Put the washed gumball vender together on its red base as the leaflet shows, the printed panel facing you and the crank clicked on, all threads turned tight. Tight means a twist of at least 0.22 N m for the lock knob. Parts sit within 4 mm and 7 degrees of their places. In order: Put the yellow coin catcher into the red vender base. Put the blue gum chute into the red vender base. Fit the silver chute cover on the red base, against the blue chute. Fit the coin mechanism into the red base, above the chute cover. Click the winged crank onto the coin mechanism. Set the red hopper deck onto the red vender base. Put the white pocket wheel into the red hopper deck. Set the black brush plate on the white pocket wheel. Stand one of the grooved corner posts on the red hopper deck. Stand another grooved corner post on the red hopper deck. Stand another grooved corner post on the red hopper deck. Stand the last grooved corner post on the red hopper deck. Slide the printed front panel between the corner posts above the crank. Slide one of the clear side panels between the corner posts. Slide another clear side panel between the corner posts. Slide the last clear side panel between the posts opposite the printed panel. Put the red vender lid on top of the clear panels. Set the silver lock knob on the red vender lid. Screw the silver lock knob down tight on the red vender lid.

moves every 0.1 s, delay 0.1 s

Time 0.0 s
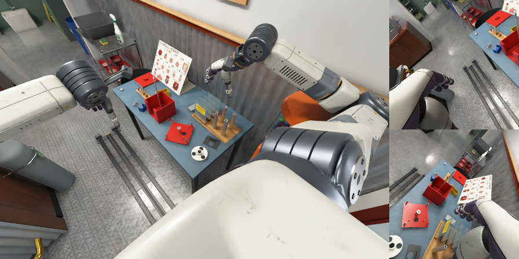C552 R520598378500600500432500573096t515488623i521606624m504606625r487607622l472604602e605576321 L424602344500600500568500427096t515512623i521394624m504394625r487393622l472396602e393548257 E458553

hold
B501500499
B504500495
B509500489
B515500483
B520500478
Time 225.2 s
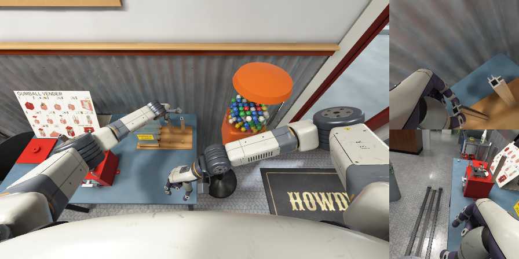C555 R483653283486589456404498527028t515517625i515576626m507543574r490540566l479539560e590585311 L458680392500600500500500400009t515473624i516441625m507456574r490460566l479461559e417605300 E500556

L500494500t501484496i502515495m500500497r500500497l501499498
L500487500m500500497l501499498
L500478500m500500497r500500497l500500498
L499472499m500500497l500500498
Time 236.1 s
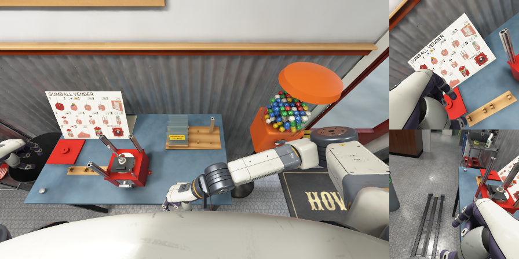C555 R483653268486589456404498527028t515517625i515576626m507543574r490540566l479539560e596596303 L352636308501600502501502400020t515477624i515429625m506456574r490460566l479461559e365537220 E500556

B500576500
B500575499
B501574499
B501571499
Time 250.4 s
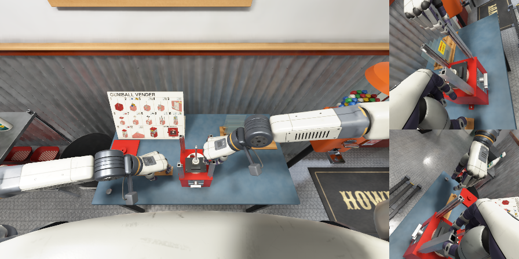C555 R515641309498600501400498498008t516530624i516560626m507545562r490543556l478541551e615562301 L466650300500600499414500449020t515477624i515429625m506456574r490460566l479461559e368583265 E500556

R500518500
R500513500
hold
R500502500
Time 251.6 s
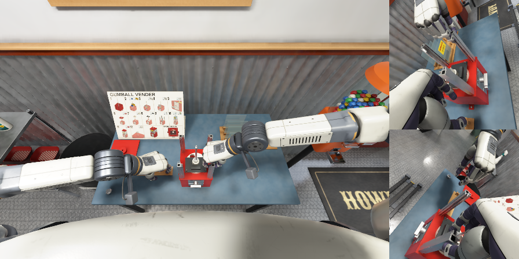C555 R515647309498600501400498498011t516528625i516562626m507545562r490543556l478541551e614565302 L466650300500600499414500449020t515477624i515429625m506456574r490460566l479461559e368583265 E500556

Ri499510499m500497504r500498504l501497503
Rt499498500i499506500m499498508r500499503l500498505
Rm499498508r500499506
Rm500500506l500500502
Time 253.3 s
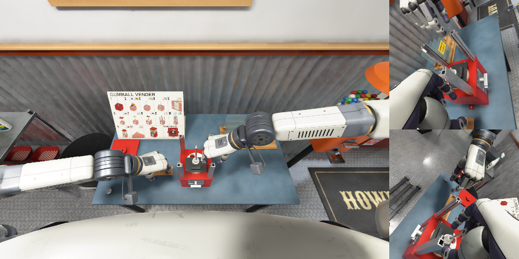C555 R515636309498600501400498498020t515523624i515572626m506543574r490541566l478539560e616560300 L466650300500600499414500449020t515477624i515429625m506456574r490460566l479461559e368583265 E500556

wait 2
Rt500499500i500501500m500500501
Rt500492502i501510502m499501510
Rt500480502i504522502m498515535
Rt500472499i504525499m498537546
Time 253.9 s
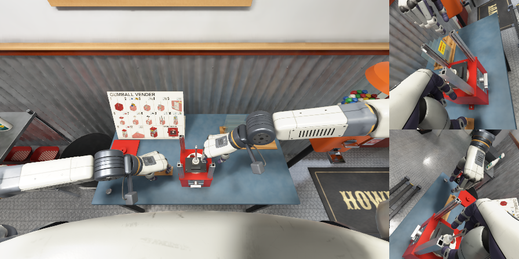C555 R515636309498600501400498498023t515521625i516575626m506543577r490541566l478539560e616560300 L466650300500600499414500449020t515477624i515429625m506456574r490460566l479461559e368583265 E500556

Rt500474497i506522496m499557537
Ri505512497m502543516
Rm502526502
Rm502511499
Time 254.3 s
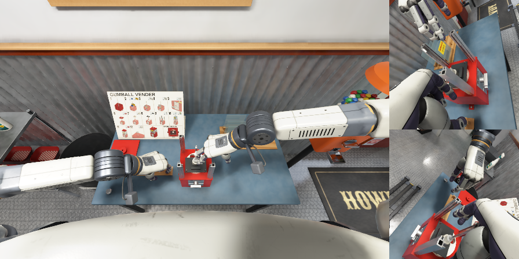C555 R515636309498600501400498498093t515490624i522600626m505595626r490541566l478539560e616560300 L466650300500600499414500449020t515477624i515429625m506456574r490460566l479461559e368583265 E500556

Ri501502499
R502500504500502500500t500511501i500488501m500488500 L498496501
R507500509500505500500i500488501m500488500 L495489504
R514500518500511501500t500514501i500490500m500488500 L491480509501500500500
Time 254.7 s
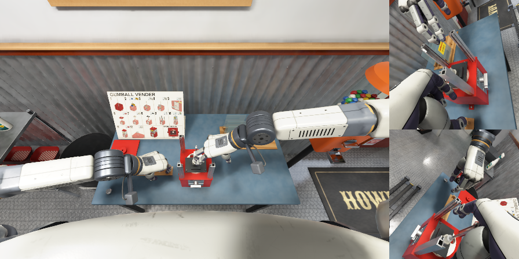C555 R515636309498600501400498499096t515491624i524601626m506602625r490541566l478539560e616560300 L466650300500600499414500449020t515477624i515429625m506456574r490460566l479461559e368583265 E500556

R520500525500516501500t500512500i500492499m500488500e515497484 L487471513
R524500531500520501500t500512500i500490500m500488500e514498483 L486468513
R525500532500521500500t500512500i500489500m500488500e513498484 L488472511
R525501532500522500500t500511500i500489500m500488500 L492482507
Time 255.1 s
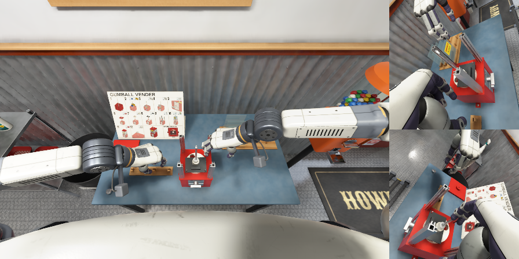C555 R522636318498600501402497518063t515508624i523586626m506584625r490541566l478539560e621559295 L462640304500600500414500449020t515477624i515429625m506456574r490460566l479461559e365575264 E500556

R525502533501522500500t500510500i500489500m500488500
R525506533501522500500t500509500i500488500m500488500 L499498501
R525509532501522501500t500509500i500487500m500490500
R524513530500522501500t500510500i500494500m500495500
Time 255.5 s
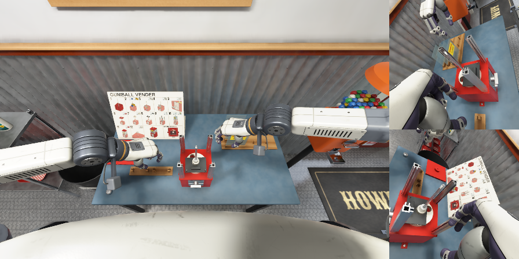C555 R530637329498600502409497542039t515519625i523574626m506571625r490541566l478539560e625560289 L460636306500600500414500449020t515477624i515429625m506456574r490460566l479461559e364572263 E500556

R522515528500521501500t500500499m500499500
R520517527501521500500t500504499i500496499m500496499r500500499l500500499
R520519525501521500500t500503500i500497500m500498500r499500500l501500500
R519522524501522500500t500505499i500497499m500498499
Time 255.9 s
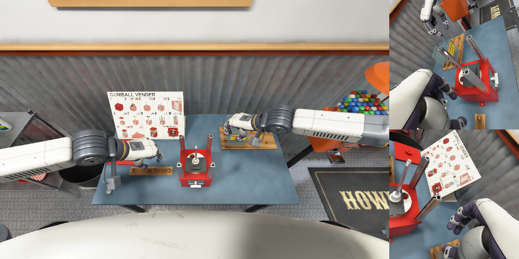C555 R540643342497600503427496568023t515526624i523565626m506564625r490541566l478539560e626565287 L460636306500600500414500449020t515477624i515429625m506456574r490460566l479461559e364572263 E500556

R519524524501522500500t501510498i500495499m500496499r500500497l500501498
R518526524501522500500t500501500i500499500m500499500r501500500l500501500
R518527524501521500500t500505499i500497499m500498499r500500499l500500499e492519504
R518529524501521500500t499496502i500503501m500503501r500500502l500500501
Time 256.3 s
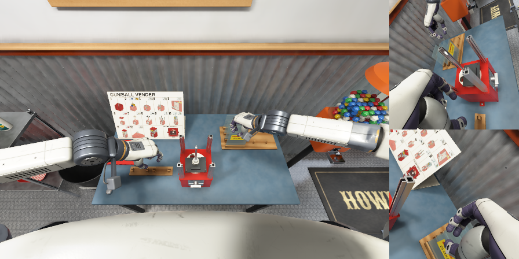C555 R547651351498600504450495586010t516534623i523560625m506560624r490540564l479540558e624573286 L460636306500600500414500449020t515477624i515429625m506456574r490460566l479461559e364572263 E500556

R518529524501521500500
R518529523501522500500
R518528522501521500500t500499500
R516525520501519500500
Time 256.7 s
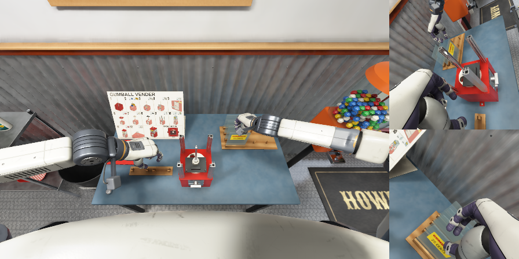C555 R554662361499600505476495597017t515531625i523562626m506563625r490540566l478539559e620581288 L460635306500600500414500449020t515477624i515429625m506456574r490460566l479461559e364572263 E500556

R513520517501515500500
R508512511500510500500
R503506505500505500500
R501501502
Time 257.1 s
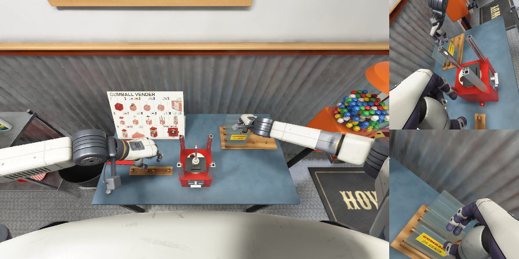C555 R559670367500600506497494600017t515531624i523563626m506563625r490540566l478539559e616587289 L460635306500600500414500449020t515477624i515429625m506456574r490460566l479461559e364572263 E500556

hold
hold
R500506500
R500512500
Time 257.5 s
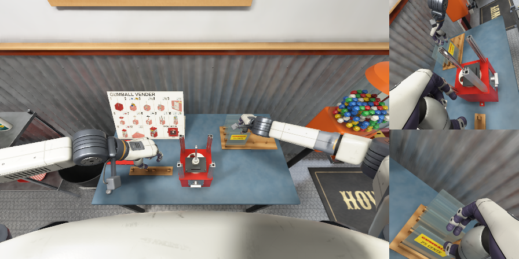C555 R559671368500600506498494600017t515531624i523563626m506563625r490540566l478539559e615588290 L460635306500600500414500449020t515477624i515429625m506456574r490460566l479461559e364572263 E500556

R500518500
R501520500500501500500e493508502
R500518500
R500514500
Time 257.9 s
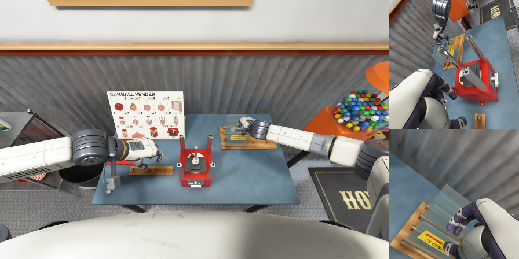C555 R559677368500600506499494600017t515531624i523563626m506563625r490540566l478539559e613590290 L460635306500600500414500449020t515477624i515429625m506456574r490460566l479461559e364572263 E500556

R500507500
hold
R500500500
Rt500505500i500494500m500495500
hold
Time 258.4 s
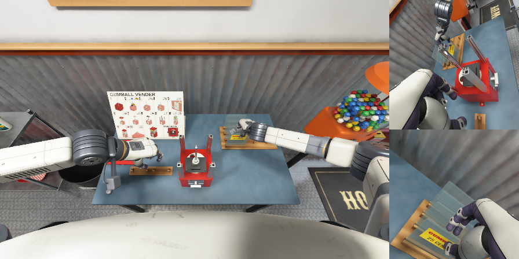C555 R559680368500600506499494600017t515531624i523563626m506563625r490540566l478539559e612592290 L460635306500600500414500449020t515477624i515429625m506456574r490460566l479461559e364572263 E500556

Rt500505500i500494500m500495500
Rt500505500i500493500m500495500
Rt500504500i500494500m500495500
Rt500505500i500495499m500494500
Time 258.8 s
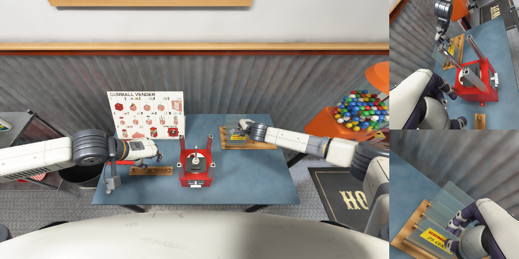C555 R559680368500600506499494600005t515537624i524556626m506557626r490540566l478539559e612592290 L460635306500600500414500449020t515477624i515429625m506456574r490460566l479461559e364572263 E500556

R500499500t500502500m500499500
R500494500t501507497i499495498m500498498r500500499
R500487501t501512495i498493498m499497497r500500497l501500497
R500477501t502514495i498492497m499495497
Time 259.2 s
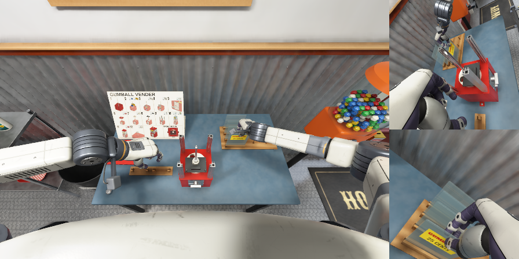C555 R559680368500600506499494600000t515538625i524553626m506554626r490540566l478539559e612592290 L460635306500600500414500449020t515477624i515429625m506456574r490460566l479461559e364572263 E500556

R498470500r500500497
R492461498r500500497l501500498
R487454497l500500498e508480504
R482448497r500500497l500500498e507478506
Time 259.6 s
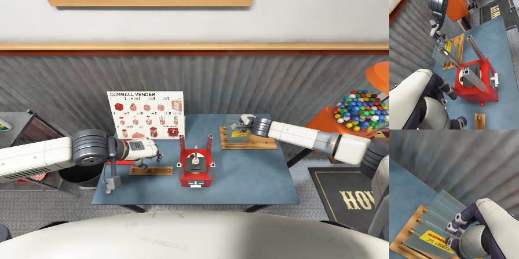C555 R558669368500600506499494600000t515539624i524552626m506553625r490540562l479540556e615587290 L460635306500600500414500449020t515477624i515429625m506456574r490460566l479461559e364572263 E500556

R479444497r500500497l500500498e505477508
R477442496e502480509
R476441496500499500500r500501497l500501498e500481510
R476441496e498481512
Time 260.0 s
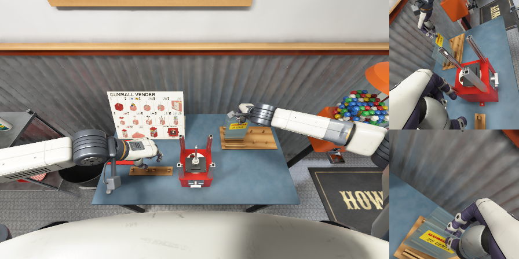C555 R551648366500600506499494600000t515539624i524552626m506553625r490540559l479540553e617579292 L460635306500600500414500449020t515477624i515429625m506456574r490460566l479461559e364572263 E500556

R477441496e495481514
R477441497500500500500r499501499l500501499e493479516
R476440497
R476443494
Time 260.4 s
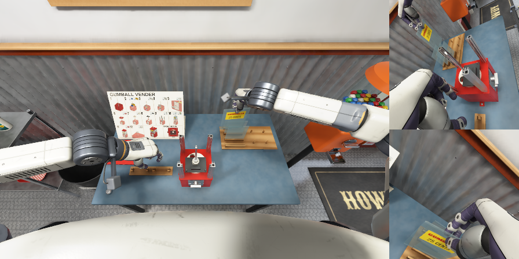C555 R542625365500600507498493600000t515539624i524552626m506553625r490541557l478541552e616572297 L460635306500600500414500449020t515477624i515429625m506456574r490460566l479461559e364572263 E500556

R474443491500500500500r500502499
R471447483
R469454474e481480520
R467465463500500500500e481483519
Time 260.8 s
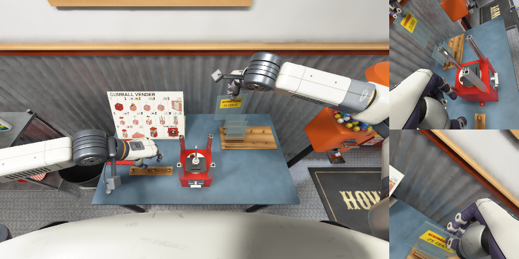C555 R532604361500600507499493600000t515539624i524552626m506553625r490543556l478541551e611565304 L460635306500600500414500449020t515477624i515429625m506456574r490460566l479461559e364572263 E500556

R467476455e477488519
R466487449e473495520
R467494446500500500500e470497521
R468499445e465485522
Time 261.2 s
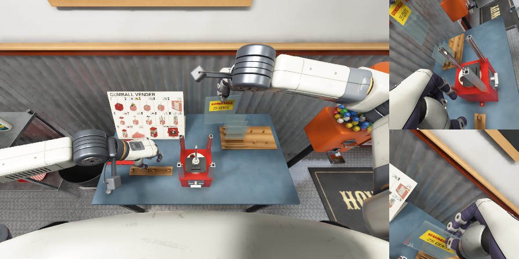C555 R520593345500600508499492600000t515539624i524552626m506553625r490543556l478541551e603560311 L460635306500600500414500449020t515477624i515429625m506456574r490460566l479461559e364572263 E500556

R468501444e459470524
R468502444500500500500e452459524
R469505446e444458521
R474509454e445461515
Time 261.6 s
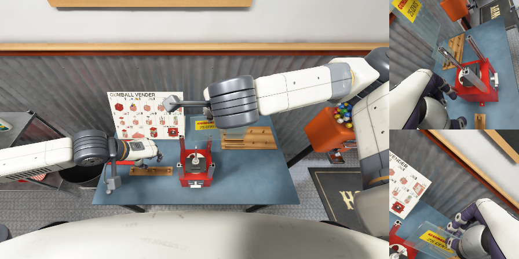C555 R508593323499600509499491600000t515539624i524552626m506553625r490543556l478541551e587551320 L460636306500600500414500449020t515477624i515429625m506456574r490460566l479461559e364572263 E500556

R480515465e451470509 L500500500
R489522479e467480504
R496528491e478488501
R500527499500500500500e486492500
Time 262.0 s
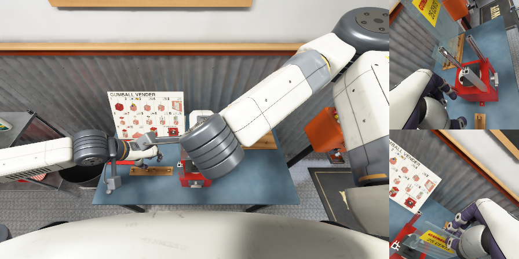C555 R500598309500600509499491600000t515539624i524551626m506553625r490543556l478541551e569539324 L460636306500600500414500449020t515477624i515429625m506456574r490460566l479461559e364572263 E500556

R501523500e490499501
R500514500e495502501
hold
hold
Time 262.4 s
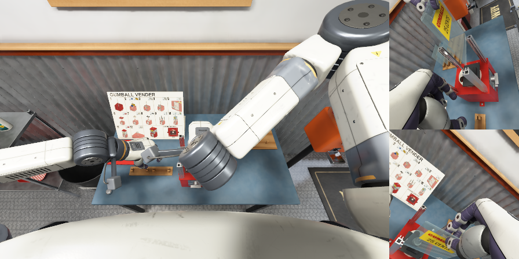C555 R500607308500600509499491600000t515539624i524551626m506553625r490543556l478541551e565538324 L460636306500600500414500449020t515477624i515429625m506456574r490460566l479461559e364572263 E500556

hold
hold
R500501501500502500500
R500502501500505500500
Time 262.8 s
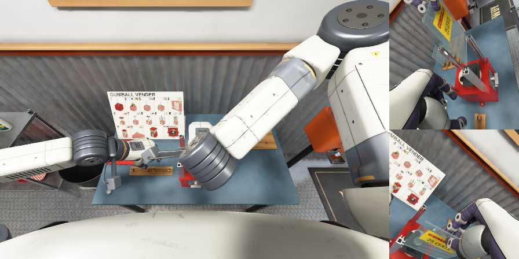C555 R500607308500600509499491600000t515539624i524551626m506553625r490543556l478541551e565538324 L460636306500600500414500449020t515477624i515429625m506456574r490460566l479461559e364572263 E500556

R500503501500506501500
R500502500500506501500
hold
hold
